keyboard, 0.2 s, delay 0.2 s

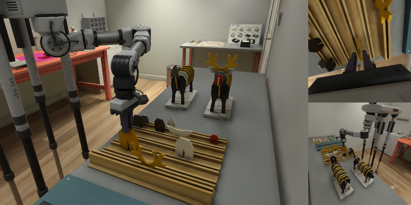R -102 383 634, -1 100 0, -47 -1 -88, 18. Base. Camera 493, -1 41 91, 100 2 0

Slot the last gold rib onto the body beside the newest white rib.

> f2
